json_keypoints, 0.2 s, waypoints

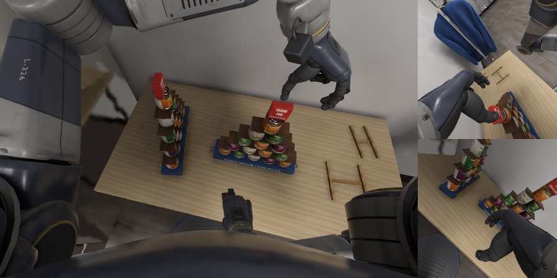R 151 -59 202, 0 0 -100, 100 0 0, 68, tips 15 5 125, 24 88 125, 6 88 126, -10 40 66, -21 39 59. L 351 -208 497, 0 0 -100, 22 98 0, 69, tips 15 -5 124, 24 -89 125, 6 -88 125, -10 -40 66, -21 -39 59. Base. Head 0 63. Camera 96 -1 812, 45 0 -89, 0 -100 0
{"right": {"points": [151.5, -59.1, 322.0, 107.2, -58.6, 202.1, 195.2, -58.5, 201.9], "thumb": [15.5, 5.2, 124.6], "index": [23.9, 88.1, 125.3], "middle": [6.5, 88.4, 125.6], "ring": [-10.2, 40.2, 66.0], "little": [-21.3, 39.5, 59.1]}, "left": {"points": [351.0, -207.7, 617.5, 360.8, -164.2, 497.5, 341.5, -250.8, 497.4], "thumb": [14.8, -4.9, 124.5], "index": [24.1, -88.8, 125.4], "middle": [6.4, -88.4, 125.5], "ring": [-9.8, -40.4, 66.3], "little": [-21.0, -39.0, 59.4]}, "base": [0.0, 0.0, 0.000], "head": [-0.002, 1.100]}

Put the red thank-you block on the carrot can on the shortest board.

{"done": true}
